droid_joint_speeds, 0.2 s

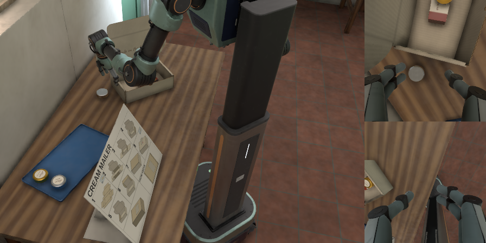R joints -13 3 125 11 -109 122, 345 -218 994, 6 12 -99, -45 -88 -14, 44, tips 0 -31 146, 12 30 146, -12 30 146. L joints 6 18 84 28 -84 6, 476 312 897, 11 -18 -98, -98 -16 -9, 76, tips 0 47 146, 12 -46 147, -12 -46 147. Torso joints 903. Base. Camera -811 825 1944, 58 -43 -70, -56 -83 5

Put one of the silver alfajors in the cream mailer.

[0.01, 0.01, -0.01, 0.01, 0.00, 0.01, 0.65, 0.000, 0.000, 0.000, 0.000, 0.000, 0.000, 0.000, 0.000, 0.000, 0.47, 0.02, -0.97, -0.14, 0.22, 0.20, 0.40, 0.000, 0.000, 0.000, 0.000, 0.000, 0.000, 0.000, 0.000, 0.000, 0.000, 0.000, 0.000, 0.00]
